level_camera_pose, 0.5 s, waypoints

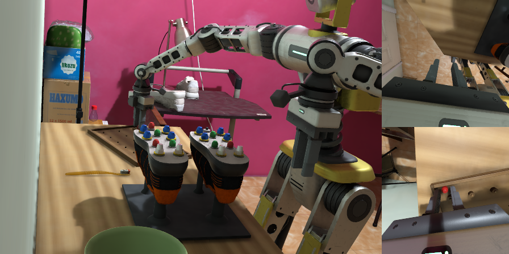R -137 542 1784, 0 100 0, 62 0 -78, 25. L 249 303 849, 0 100 0, -26 0 97, 30. Base. Camera 1350, 3 28 96, 99 -12 0
R466635696500600500562500422025 L562576462500600500474500597030 B500500500

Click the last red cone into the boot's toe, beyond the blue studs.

R466637696500600500562500422000
